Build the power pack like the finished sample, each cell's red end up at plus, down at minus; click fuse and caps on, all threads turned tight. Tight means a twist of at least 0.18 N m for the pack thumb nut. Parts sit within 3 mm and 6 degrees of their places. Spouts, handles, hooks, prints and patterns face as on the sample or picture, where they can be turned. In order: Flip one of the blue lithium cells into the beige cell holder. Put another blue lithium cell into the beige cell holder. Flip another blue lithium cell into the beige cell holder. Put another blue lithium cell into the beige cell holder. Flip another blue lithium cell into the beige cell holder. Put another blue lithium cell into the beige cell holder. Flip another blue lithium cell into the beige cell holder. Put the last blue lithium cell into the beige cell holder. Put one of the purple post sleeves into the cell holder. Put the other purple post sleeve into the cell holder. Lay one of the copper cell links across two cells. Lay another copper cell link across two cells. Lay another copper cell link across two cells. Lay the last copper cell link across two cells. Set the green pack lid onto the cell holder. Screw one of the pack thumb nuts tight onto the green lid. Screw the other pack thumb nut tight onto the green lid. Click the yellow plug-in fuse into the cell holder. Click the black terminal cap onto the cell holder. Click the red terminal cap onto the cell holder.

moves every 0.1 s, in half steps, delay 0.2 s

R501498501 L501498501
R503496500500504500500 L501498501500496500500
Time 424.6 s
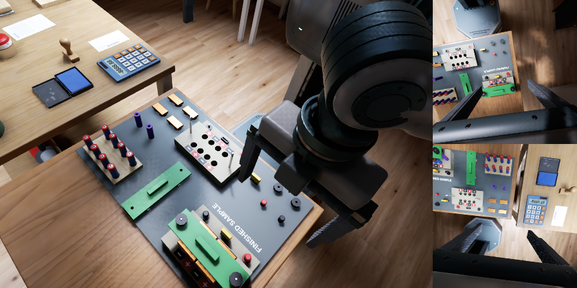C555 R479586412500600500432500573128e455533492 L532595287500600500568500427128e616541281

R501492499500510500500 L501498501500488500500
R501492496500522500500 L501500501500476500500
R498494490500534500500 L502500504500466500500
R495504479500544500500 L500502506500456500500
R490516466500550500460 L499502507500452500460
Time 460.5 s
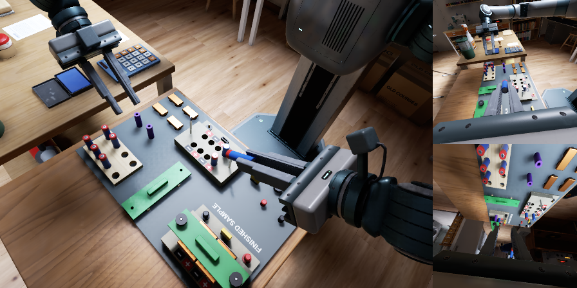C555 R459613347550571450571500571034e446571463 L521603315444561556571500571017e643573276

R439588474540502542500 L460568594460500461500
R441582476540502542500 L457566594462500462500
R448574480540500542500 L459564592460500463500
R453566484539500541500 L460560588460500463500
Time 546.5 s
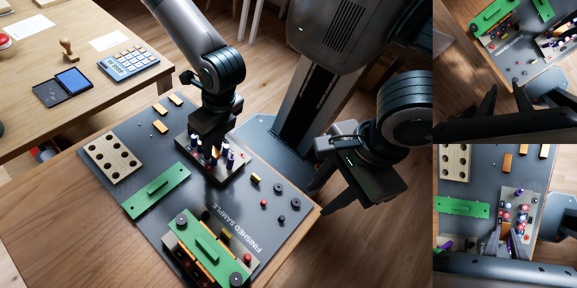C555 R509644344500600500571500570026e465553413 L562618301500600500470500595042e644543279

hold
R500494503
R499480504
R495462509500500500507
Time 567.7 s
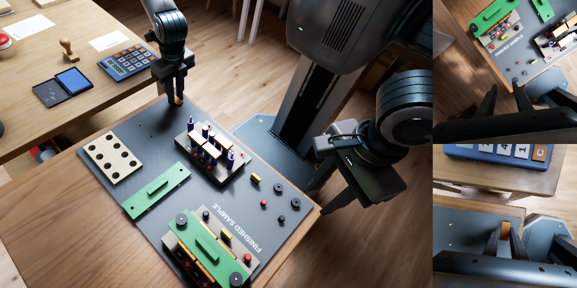C555 R479661405500600500571500570025e446563477 L562618301500600500470500595042e644543279

R517446475e500466476
R533428452e502454448
R549416426e505446415
R563412405e511442388
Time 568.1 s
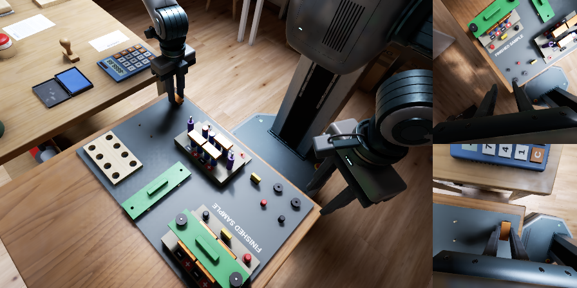C555 R481655402500600500571500570025e447560474 L562618301500600500470500595042e644543279

R569412395e519442373
R575414389e526444369
R576418388e533446370
R577422386e540450371
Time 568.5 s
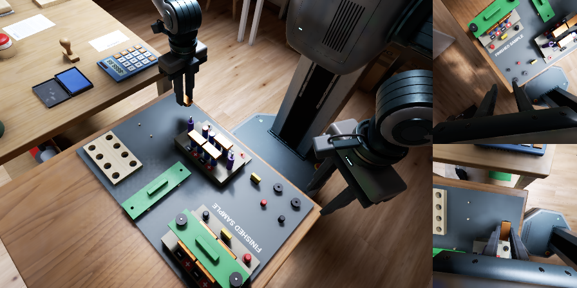C555 R491642387500600501571500570025e449551456 L562618301500600500470500595042e644543279

R575436389e542462378
R568454399e542474389
R555486420497500500500e534494409
R537518445e523514434
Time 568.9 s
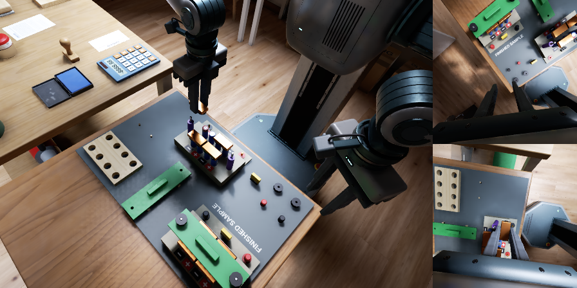C555 R502632369500600501571499570025e455544436 L562618301500600500470500595042e644543279

R523540469e512528454
R509542487e503528476
R504532496
R501520499
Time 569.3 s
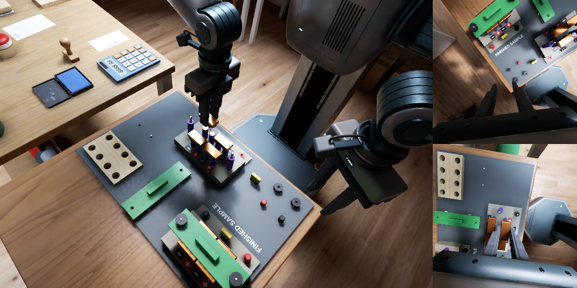C555 R507636362500600500571500570025e458546428 L562618301500600500470500595042e644543279

R501510501
hold
hold
R500500503
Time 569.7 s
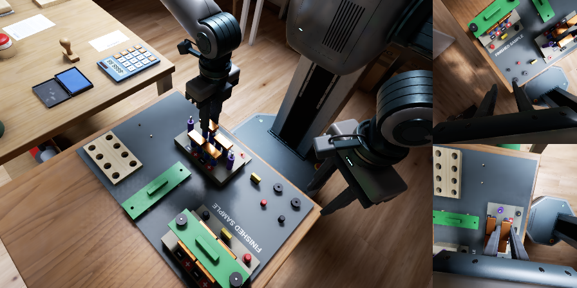C555 R507638362500600500571500570025e458547427 L562618301500600500470500595042e644543279

hold
hold
hold
hold
R499498504
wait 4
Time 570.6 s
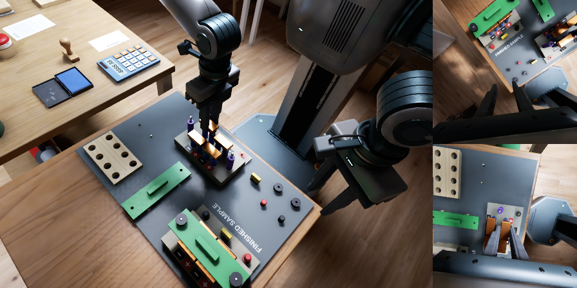C555 R507639362500600500571500570025e458547427 L562618301500600500470500595042e644543279

R501502501 L500494503500494500500
R503508503 L500490503500486500500
R503520503 L500488506500474500500
R501530501 L499492507500464500500
R501532501 L498498511500456500500
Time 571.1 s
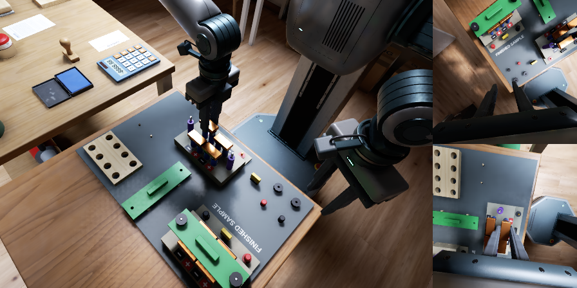C555 R507640362500600500571500570025e458548427 L562618301500600500464500593042e644543279

R500526503 L498504514500450500500
R500516503 L498512520500448500500
R500506503500498500510 L497520524500446500500e480494501
R500502503500498500508 L496528531500446500500
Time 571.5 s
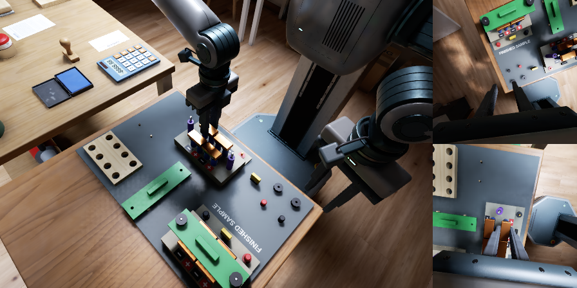C555 R507644362500600500571500570025e458551426 L562618303500600500442500582042e643542280

L494536533500446500500
L493542540500448500500
R501496501 L493550543500448500500
R501484501500496500500 L492554547500448500500
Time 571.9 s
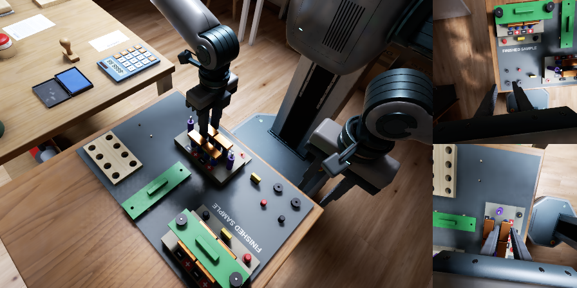C555 R507645362500600500571500571033e458551426 L561623307500600500422500562042e640542279

R500472500500490500500 L494558548500446500500
R499464499500478500500 L491560549500446500500
R494462497500466500500 L492560550500446500500
R490466491500456500500 L491560549500446500500e449518497
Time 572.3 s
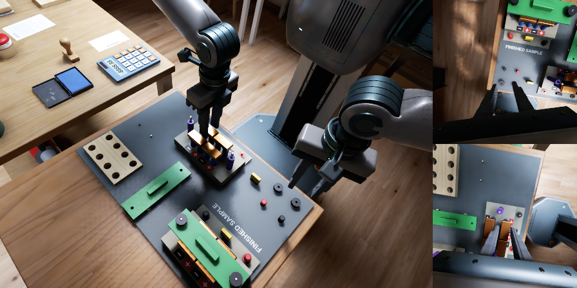C555 R507642362500600500567500574033e458550426 L560632314500600500407500538042e634545279

R482470484500450500500 L492560547500446500500
R478478474500448500500 L492556544500446500500
R469486466500446500500 L492554541500448500500
R463496458500446500500e504510487 L493548537500448500500
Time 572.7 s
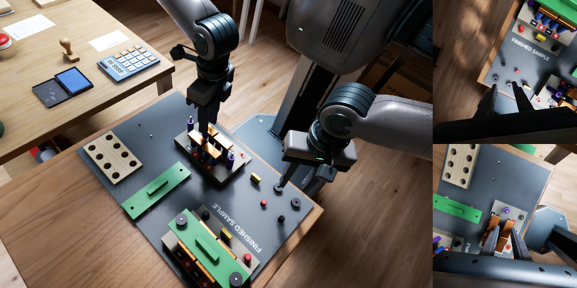C555 R505637359500600500547500588033e458548427 L558642321500600500400500510042e627548278

R455502448500446500500 L496544531500448500500
R451508441500446500500 L497540527500446500500
R446514434500444500500 L497534521500448500500
R442518430499444501500 L498528514499454501500e477518501
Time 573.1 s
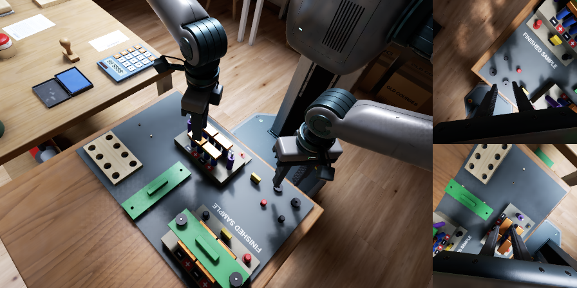C555 R499637352500600501520499598033e459550424 L557649326500600500402500482042e620552278

R438522429497444500500 L499522510499462501500
R438524429497444500500 L500518508500474500500
R439526430499446501500 L500518506
R442526433499444501500 L500514506
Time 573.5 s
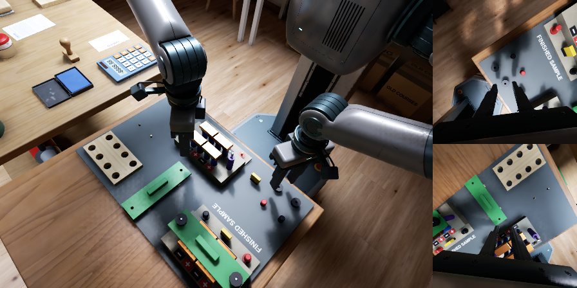C555 R489640341501600500491500600033e460556419 L557654328500600500408500460042e618554278

R446526437499446501500 L500510503
R452524445499444501500
R458524454499446501500 L500502503
R467524462499446501500
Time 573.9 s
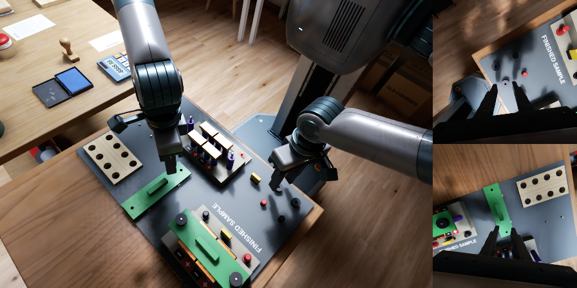C555 R481645330501600501463500593033e464561412 L557656328500600500409500458042e617556278

R473524470499448501500
R482520478499452501500
R488516486499460501500
R493518493
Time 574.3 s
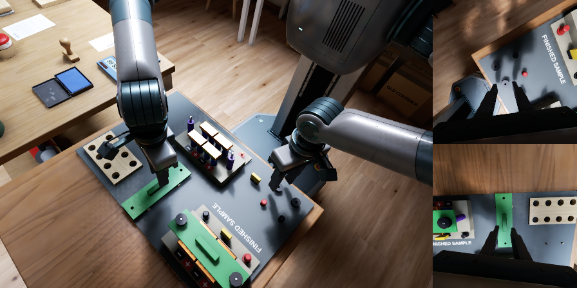C555 R476648325500600501438500579033e466566408 L557656328500600500409500458042e617556278

R496520496
R497516500
R499512501500498500500
hold
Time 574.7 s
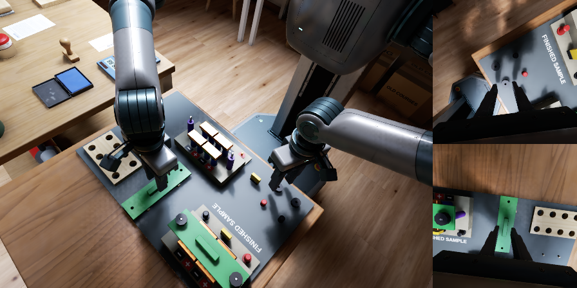C555 R475652323500600500430500571033e467568407 L557656328500600500409500458042e617556278

hold
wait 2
R500506503 L501506499499500501500
R500514503 L500514497
R499524504 L500522497
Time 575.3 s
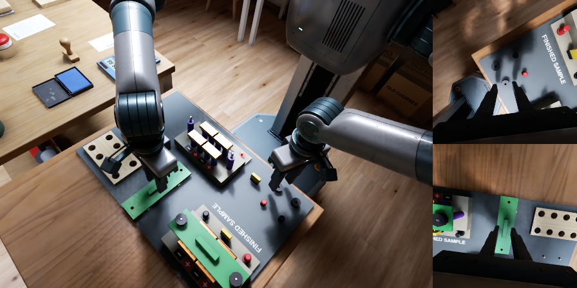C555 R475652323500600500430500571033e467569407 L557656328500600500409500458042e617556278

R500526503 L500526497
R500524503 L500524500
R500518503 L501520501
hold
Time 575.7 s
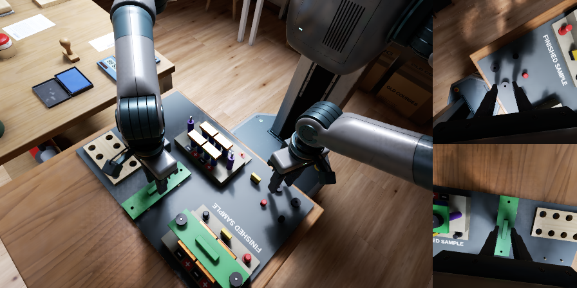C555 R475656324500600501430499571033e467571406 L557659327500600500409500458042e617559277

hold
hold
hold
R501498501499500499467 L500500503500500500460
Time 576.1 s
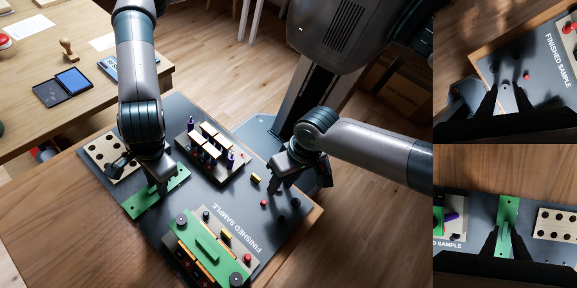C555 R475658324500600501430500571033e467572406 L557661327500600500409500458042e617560277

L500498503500500500460
L500498503500500500476
hold
R500488503
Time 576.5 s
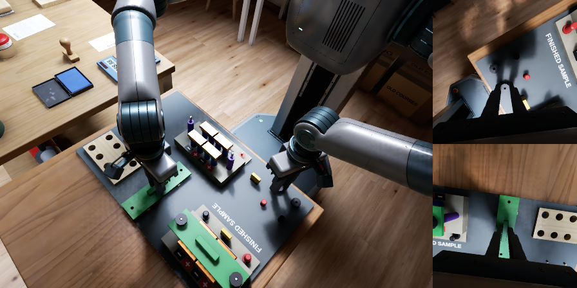C555 R475658324500600500430500571013e467572407 L557661327500600500409500458023e617560277

R500468503
R502450504500506500500
R502442504500516500500e501462499
R506440505500528500500e500462503
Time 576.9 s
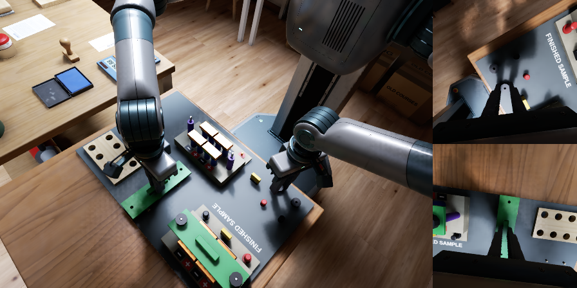C555 R475655324500600500430500571013e467570407 L557661327500600500409500458023e617560277

R507440510500538500500e499462504
R513442515500546500500e497464506
R518444519500550500500
R525448526500552500500
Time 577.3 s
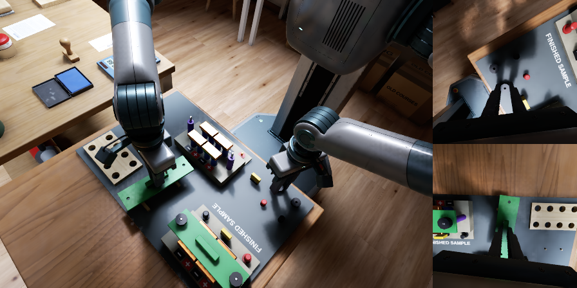C555 R476646324500600500443500582013e466564408 L557661327500600500409500458023e617560277

R533452533500552500500
R541456538500552500500
R547460543500552500500
R552462547500552500500
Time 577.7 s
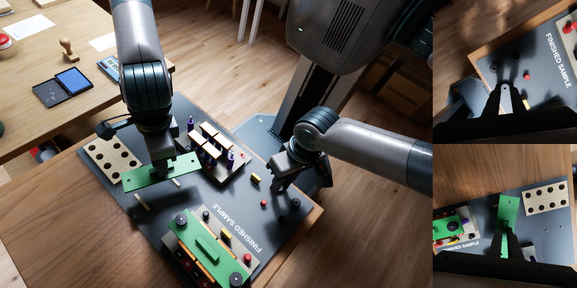C555 R480639329500600500468500595013e464558412 L557661327500600500409500458023e617560277

R556464551501552499500
R560468555501552499500
R561470558501552499500
R561472558501554499500
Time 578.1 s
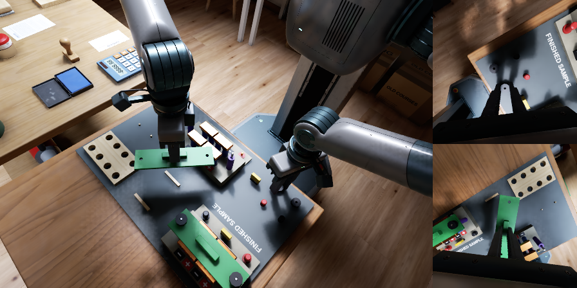C555 R488634336500600500495500600013e463552416 L557661327500600500409500458023e617560277

R560474555500554500500e497464521
R559478554500554500500e499468516
R555482550500552500500e499468516
R550486546501552499500e499476513
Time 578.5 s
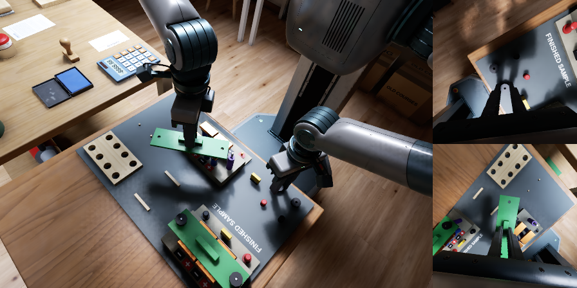C555 R498630344499600500524500597013e462547420 L557661327500600500409500458023e617560277

R544490541500552497500e500478511
R535496535501552499500
R530500530500552500500
R522502523500546500500
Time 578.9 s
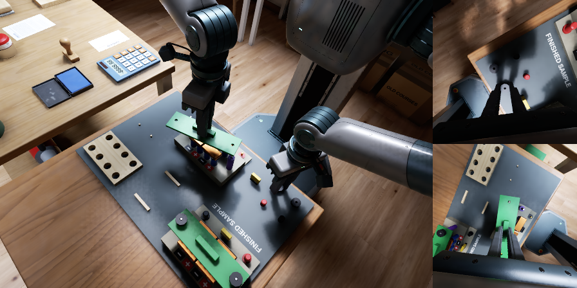C555 R505628350500600500550500587013e462542422 L557661327500600500409500458023e617560277

R516504515500540500500
R509510511500530500500
R505514507
R503516506
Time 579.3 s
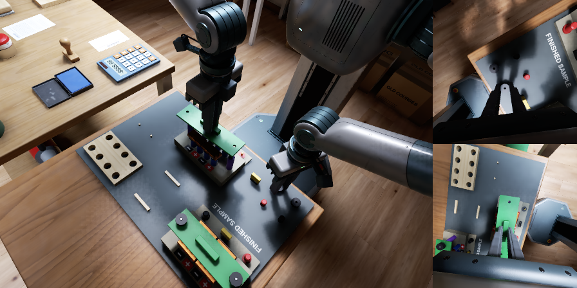C555 R508629353500600500568500573013e462541422 L557661327500600500409500458023e617560277

R503512503
hold
R501502501
hold
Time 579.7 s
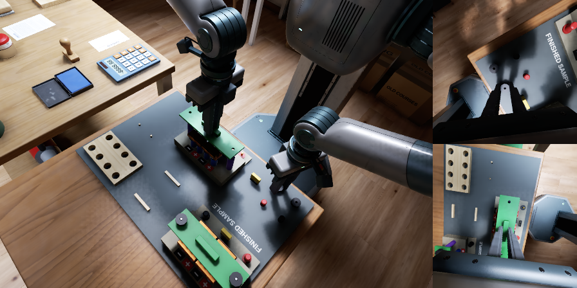C555 R508632353500600500571500571013e462542421 L557661327500600500409500458023e617560277

R500500503
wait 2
R501504501
R501512501
R501526501
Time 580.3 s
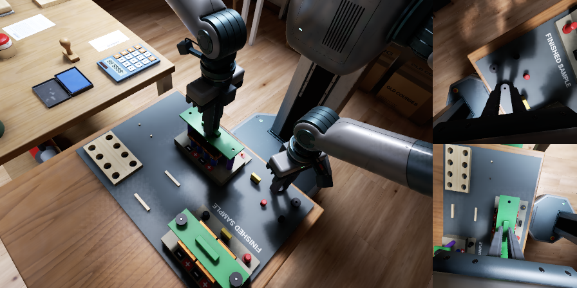C555 R508632353500600500571500571013e462542421 L557661327500600500409500458023e617560277

R501536501
R501538501
R501532501
hold
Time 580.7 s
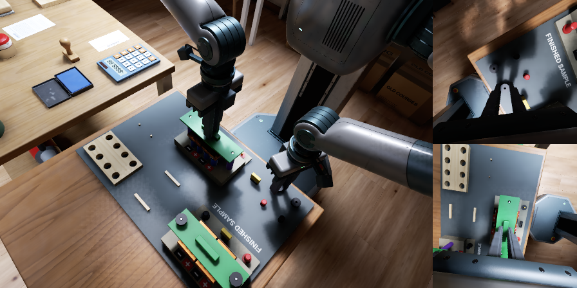C555 R508637353500600500571500571013e462546420 L557661327500600500409500458023e617560277

hold
R500502503499500499500
hold
hold
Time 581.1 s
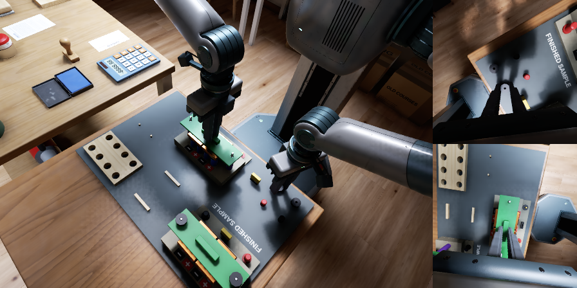C555 R508639353500600500571500571013e462547420 L557661327500600500409500458023e617560277

hold
R500500503500500500513
hold
hold
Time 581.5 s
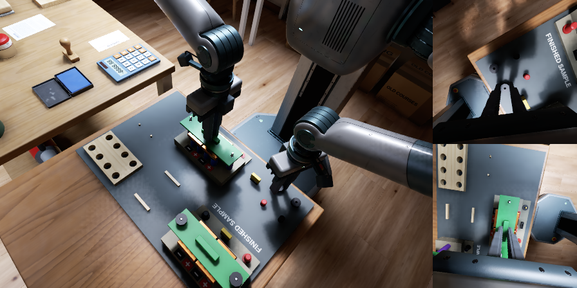C555 R508639353500600500571500571018e462547420 L557661327500600500409500458023e617560277

hold
L500496503
R500488503500496500500 L500478503e497480503
R499476504500490500500 L499454501
R493466510500480500500 L492422506
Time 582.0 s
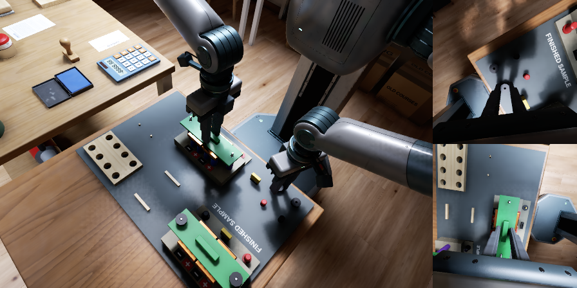C555 R508639353500600500571500571026e462547420 L557661327500600500409500458023e617560277

R487462518500470500516 L481400515
R472460534500460500500 L459394530
R453460552500454500500e473484568 L433400547500502500500e430432528
R434462572500452500500e463486594 L409416560
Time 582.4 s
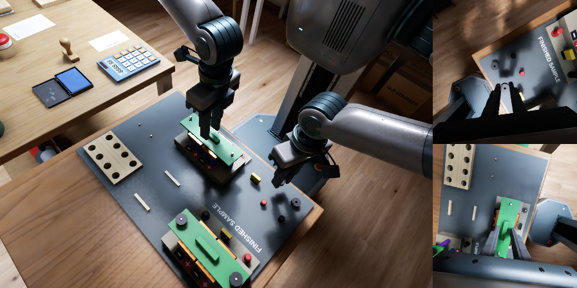C555 R506634355500600500560500580042e460545423 L555648329499600500409499458023e616551279

R417464590500452500500e457490618 L393432573
R409466602500454500500e457498629 L383446580
R404466605500456500500e462502636 L378458583500502500500
R403470606500460500500e468504642 L376464585
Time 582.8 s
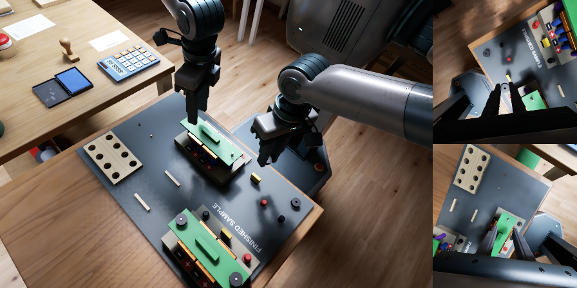C555 R495629367500600500538500592042e454543440 L540637338500600500409500459023e600542285

R401472608500460500500 L375470583
R403472609501462501500 L375474583
R403472609501460501500 L375478583
R404474607501458501500 L376482582
